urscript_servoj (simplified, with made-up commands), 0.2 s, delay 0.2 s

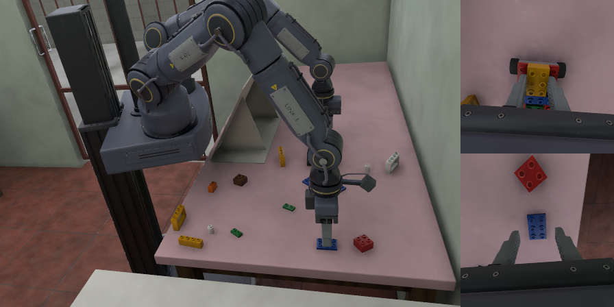R joints 39 49 -5 89 -23 30 -6, 403 -491 783, 0 0 -100, -29 -96 0, 53. L joints -31 79 -18 66 -1 44 98, 537 -41 796, 0 0 -100, 94 -33 0, 30. Torso joints 574. Base. Camera 198 -1153 1417, 2 87 -50, 99 -10 -14
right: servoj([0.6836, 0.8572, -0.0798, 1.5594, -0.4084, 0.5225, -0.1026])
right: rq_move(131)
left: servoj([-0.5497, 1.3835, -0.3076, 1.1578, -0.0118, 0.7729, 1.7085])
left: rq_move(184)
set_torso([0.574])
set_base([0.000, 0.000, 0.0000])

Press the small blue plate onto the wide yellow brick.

right: servoj([0.6872, 0.8889, -0.0877, 1.5487, -0.4044, 0.4997, -0.0891])
left: servoj([-0.5536, 1.3769, -0.3095, 1.1690, -0.0119, 0.7649, 1.7098])
left: rq_move(255)
set_base([0.000, 0.000, -0.0001])
